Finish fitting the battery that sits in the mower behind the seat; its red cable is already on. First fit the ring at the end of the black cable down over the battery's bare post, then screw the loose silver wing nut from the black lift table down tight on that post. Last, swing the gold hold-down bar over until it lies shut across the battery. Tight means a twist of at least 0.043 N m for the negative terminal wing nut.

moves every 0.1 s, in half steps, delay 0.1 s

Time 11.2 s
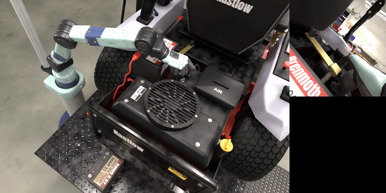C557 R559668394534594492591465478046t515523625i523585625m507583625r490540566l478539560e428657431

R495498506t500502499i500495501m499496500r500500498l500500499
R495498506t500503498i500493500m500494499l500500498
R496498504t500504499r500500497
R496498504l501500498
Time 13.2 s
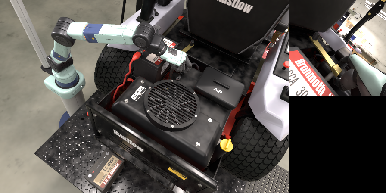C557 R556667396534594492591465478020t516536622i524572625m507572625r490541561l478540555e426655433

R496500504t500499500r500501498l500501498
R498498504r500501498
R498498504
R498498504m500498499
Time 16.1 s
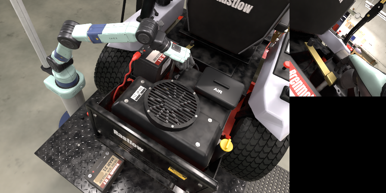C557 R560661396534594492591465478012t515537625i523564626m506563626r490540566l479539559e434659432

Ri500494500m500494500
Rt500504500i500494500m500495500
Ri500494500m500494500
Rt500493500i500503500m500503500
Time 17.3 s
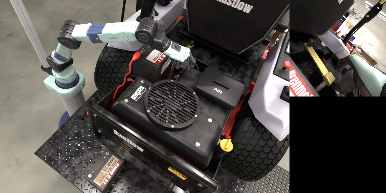C557 R558660396534594492591465478034t515523624i524571626m507572626r490540566l479539559e431658432

R488498501
R490498501
R492500501
R494502501
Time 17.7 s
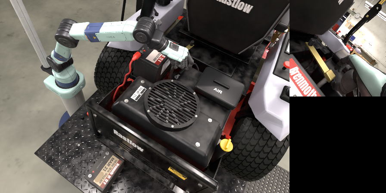C557 R556660396534594492591465479034t515523624i524571626m507572626r490540566l479539559e428656433

R494512501
R496522502e484494497
R500530500e484496495
R504532498
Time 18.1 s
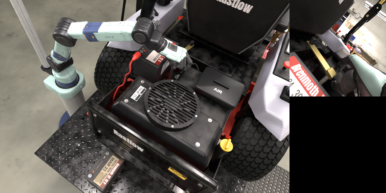C557 R555663396534594492591465478034t515523624i524571626m507572626r490540566l479539559e426655432

R510530497
R514526495
R512518495
hold
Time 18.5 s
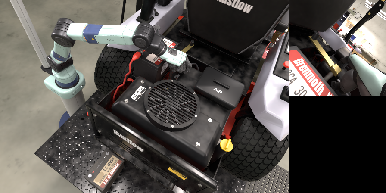C557 R557668396534594492591465478034t515523624i524571626m507572626r490540566l479539559e427656431

hold
hold
R498498500t500506500i500493500m500494500
R498498502
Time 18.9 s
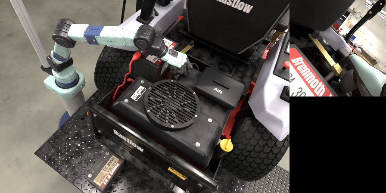C557 R557668395534594492591465478032t515524624i524570626m506571626r490540566l479539559e427656431

R496498504t500506500i500493500m500494500
R495498506t500503499i500496499m500498499
R493498505t501512496i499493497m500495497r500501498l500501498
R496498504t502520493i498489496m499491496r500500497l501500497
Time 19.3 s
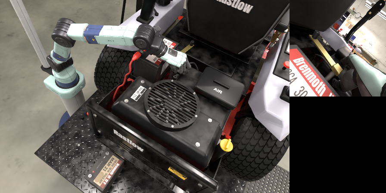C557 R557668396534594492591465478018t515531623i524564625m506564624r490540566l479539559e426655432

Rt502521493i498488496m499490496r500500497l501500497
Rt502518493i498487496m499492497r500500497l501501497
Rt501516494r500500497l501500498
R500500502t501515495m500494498r500500497l500500498
Rt501512497i499491498m500496499r500500497l500500498
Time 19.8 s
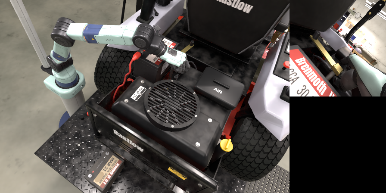C557 R556668396534594492591465478010t515536622i523562625m505559623r490540561l479540555e425655432

Rt501509497i500493498m500498499l500500498
Rt500505499i500495499m500499500r500501497l500501498
Rt500502499i500496499m501500500l500501498
R498498500i499496499
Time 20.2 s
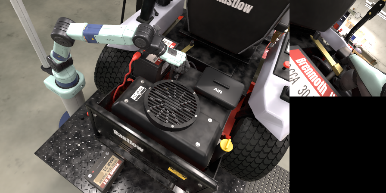C557 R556668397534594492591465478012t515534623i524562625m506560623r490541558l479540552e425655432

Rt500504499i499494499m500499500r499501499l500501499
R496498502i499495499
Rr499502499
R496498504
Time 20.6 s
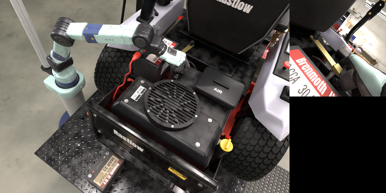C557 R556667397534594492591465478012t515533624i524561625m506560624r490542557l478541551e425655432

hold
R498498504
R498498502l500500501
R498498502r500500501
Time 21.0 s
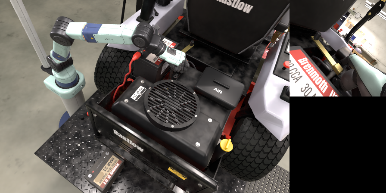C557 R555667397534594492591465478012t515533624i524561625m506560624r490543556l478541551e424654433

Rm500499500
hold
hold
R502500498
R504500496
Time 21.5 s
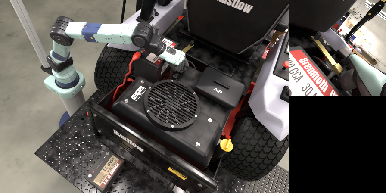C557 R555667397534594492591465478012t515533624i524561625m506560624r490543557l478541552e424654433

R506502497
hold
R504504498
R502504498
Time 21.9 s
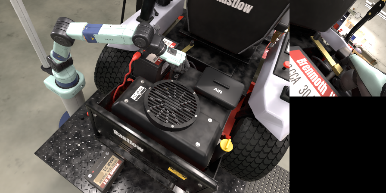C557 R556667397534594492591465478012t515533624i524561625m506560624r490543557l478541552e425655432

R502506498
R500504500
hold
hold
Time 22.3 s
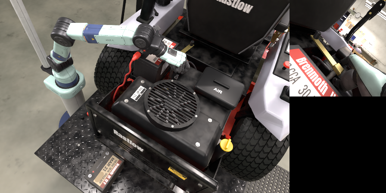C557 R556668397534594492591465478012t515533624i524561625m506560624r490543557l478541552e425655432

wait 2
R502500498
R504500498
R506502497
R506502497
R506504497
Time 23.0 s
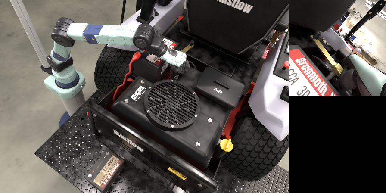C557 R557668396534594492591465478012t514532624i523560625m506559624r490543557l478541552e426656432

R506504497
hold
hold
hold
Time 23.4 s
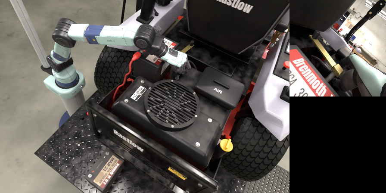C557 R557668396534594492591465478012t514532624i523560625m506559624r490543557l478541552e427656432

R502504498
hold
R500506498
R500506498t501505499
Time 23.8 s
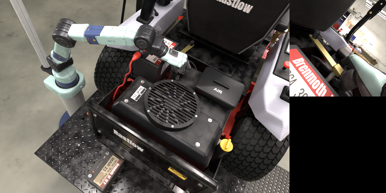C557 R558669396534594492591465478011t514533624i523560625m506559624r490543557l478541552e427656432

R500508500
hold
Rm500499500
hold
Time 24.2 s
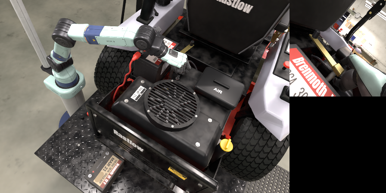C557 R558669396534594492591465478011t515534624i523560625m506559624r490543557l478541552e426656432

hold
R500506500t502513496i499493498m500495498r500499501l501499501
R500504500t504525490i498487495m500490495
Rt505534484i497482493m499485493r500500499l501500500
Ri497481492m499485492l500501499
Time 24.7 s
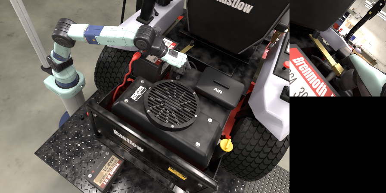C557 R558669396534594492591465478007t515537623i524560625m506558623r490542558l479541553e426656432

Ri497480492r500501498
R500502500m500485492l500501499
hold
R500502500t503526485m499489495
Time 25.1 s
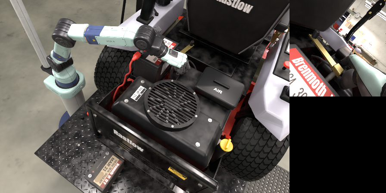C557 R557668396534594492591465478000t517548620i525552623m506549619r490543556l478542551e426656432

Rt503523487i495487494m499493498
hold
Rt503523487i496485494m499493497
Ri498482493m499493497
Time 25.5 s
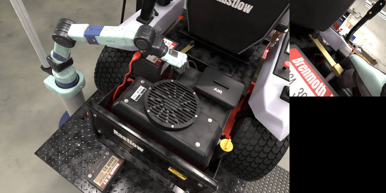C557 R558668396534594492591465478000t517548620i522555624m506548620r490543556l478542551e427656432

hold
Rt503524486m499492496
Rt503525485m498491496
Ri492486493
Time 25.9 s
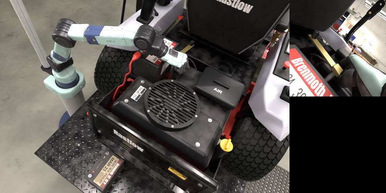C557 R558668396534594492591465478000t517555617i527549624m505544619r490543556l478542551e427656431

Rt503518490i492485493
Rt503514492i493485493
hold
Rt505515491i495483492m500497499
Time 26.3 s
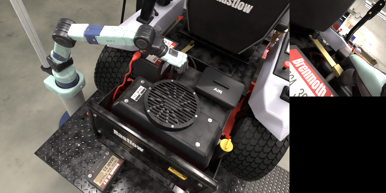C557 R558668396534594492591465478000t515557617i523549624m505541617r490543556l478542551e427656432

hold
R500496498t506516490
R500486500i494483491
R504474500
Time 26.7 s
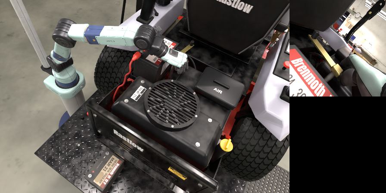C557 R558668396534594492591465478000t516556617i524548624m505541618r490543556l478542551e427656431

R506466499t505512494i495486493m500499500r500501499l500500499
R512466499t505507497i495488494m500502501
R514470499
R512478501t505508496m500501501
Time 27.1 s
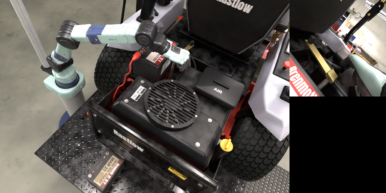C557 R559662395533594491591465478000t517556618i526547623m505542619r490544556l478542550e432659431

R508488501t505512493i493487493m500498499
Rt505515491i493485492m500496498
Rt506517489i493483491m500495497
hold
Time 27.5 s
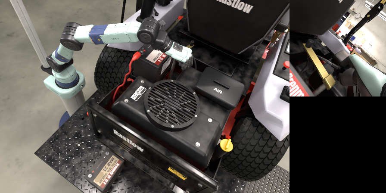C557 R560660396533594491591465478000t515556617i522548624m505540618r490544556l478542550e434660431

hold
R493504489t508517490
R486510479
R479516470t509517489
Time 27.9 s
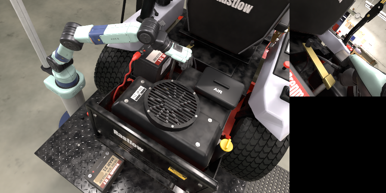C557 R559661394533594491591465478000t515556618i522548624m505540618r490544556l478542550e433659431

R480518472
R484524478i495482490
R489526487
R493522493
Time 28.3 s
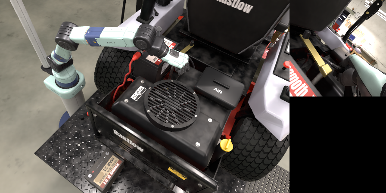C557 R557665390534594491591465478000t515556617i523547623m505540618r490544556l478542550e429658429

Rt509517490
Ri494482490
hold
hold
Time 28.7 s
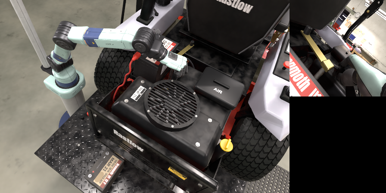C557 R556667390534594491591465478000t515556618i523547623m505540618r490544556l478542550e428657429

Rt505509495i497491495m500498499
Rt500500499i500499500m500499500
Rt500498500i500502500m500502500
Rt500496501i500504500m500504500
Rt499485504i501512501m500514503r500499502l500499501
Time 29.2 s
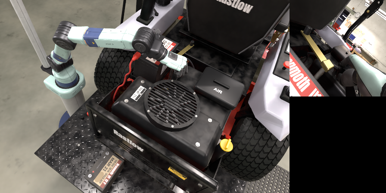C557 R556667390534594491591465478000t516556617i524549624m505541618r490544555l478542550e428657429

Rt499469506i501519501m500519505r500497504l501498505
Rt499459508i498521501m501524508r500498504l501498504
Rt499455507i498519501r500498507l501498506
Rt500482502i499506500m501511503
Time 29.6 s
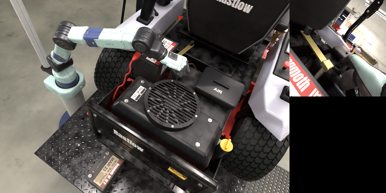C557 R556667390534594491591465478024t515525624i524569624m505561623r490541560l478540554e428657429

Rt500502500i500499501m501505501r500499504l500500504
Rt500511501r500500502l500500502
Rt500509500i500497500r500500502
Rt500505500l501500501
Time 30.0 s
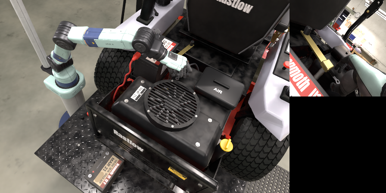C557 R556667390534594492591465478033t515521625i523570625m507569625r490540565l478539559e428657429

hold
hold
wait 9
R497502508
R496502518
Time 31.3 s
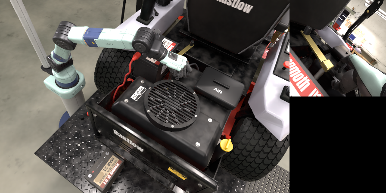C557 R556667390534594492591465478030t515524624i523569625m507569625r490540566l479539559e427657429

R500502524
R508502527
R514506525
R514510521
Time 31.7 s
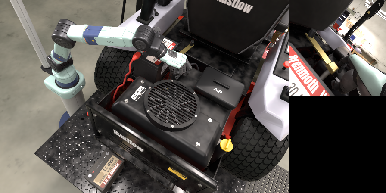C557 R557667394534594492591465478030t515524624i523570625m507569625r490540566l479539559e427656431

R511510513i500500501
R505506507
Ri500499500
hold
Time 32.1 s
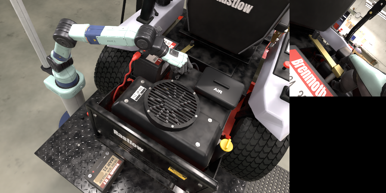C557 R558668396534594492591465478030t515524624i524570626m507569625r490540566l479539559e427656432

hold
hold
hold
Rt500505500i500495500m500496500
hold
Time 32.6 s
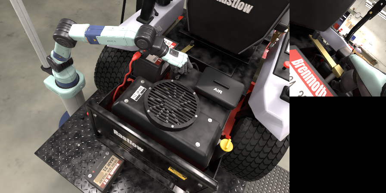C557 R558668396534594492591465478030t515524624i524569625m507569625r490540566l479539559e427656432

Rt500505500i500501500m500496500
Rt500505500i500502500m500496500
Rm500496500
Rt500504500m500496500
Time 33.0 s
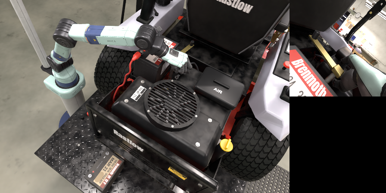C557 R558668396534594492591465478020t515531624i524569626m507563625r490540566l479539559e427656432

Rt500504500m500495500
Rt499504500m500495500
Rt499502500m500501500
Rt500504499i500497500m499498499
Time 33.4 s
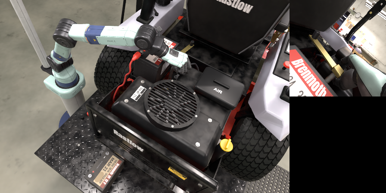C557 R558668396534594492591465478016t515534625i524569626m507560626r490540566l479539559e427656432

Rt501508497i500495499m499496498r500500497l500500498
hold
Rt501508498i499495499m500494498r500500497l501500497
Rt500506498r500500497l501500497
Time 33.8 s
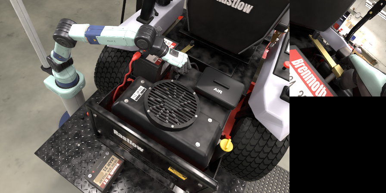C557 R558668396534594492591465478011t516537624i524567625m506560625r490540563l479539558e427656432

Rr500500497
Rr500500497l500500498
Rt499502500m500499500r500500497l500500498
Rt499501500m500501500
